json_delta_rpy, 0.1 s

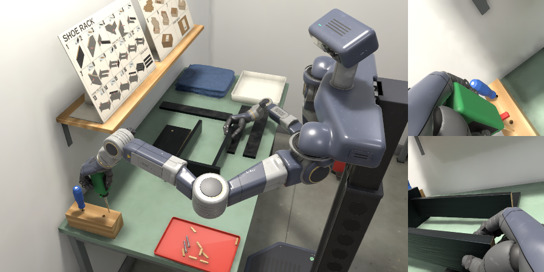R 424 -301 56, 12 83 -54, 97 1 23, 8, tips 19 36 123, 21 61 126, 6 58 126, -13 55 122, -27 56 108. L 709 319 249, -2 1 -100, -100 4 2, 35, tips 15 -24 124, 22 -73 125, 4 -74 125, -12 -67 122, -28 -68 109. Base. Camera 138 1001 1093, 24 -75 -62, -95 -31 0

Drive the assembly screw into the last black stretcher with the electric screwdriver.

{"right": {"grip": 0.00}, "left": {"position": {"x": -20.9, "y": -0.6, "z": 0.3}, "rotation": {"roll": -1.2, "pitch": 0.5, "yaw": 0.6}, "grip": 0.22}}
